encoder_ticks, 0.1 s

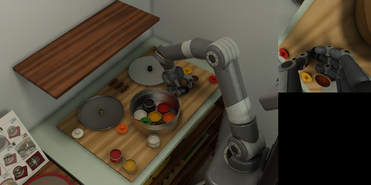R joints 28 27 4 103 -42 71 -73, 483 -282 28, -24 -21 -95, 71 63 -32, 27, tips 0 -57 177, 30 -16 152, 0 -6 166, -30 -16 152. Torso joints 615. Base. Camera 4 872 1321, 37 -58 -73, -86 -50 -4
2367,2351,2098,3218,1575,2855,1220,27,0,-57,177,30,-16,152,0,-6,166,-30,-16,152,615,0,0,2048

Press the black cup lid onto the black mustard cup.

2368,2353,2098,3218,1578,2853,1220,40,0,-57,177,30,-16,152,0,6,173,-30,-16,152,615,0,0,2048
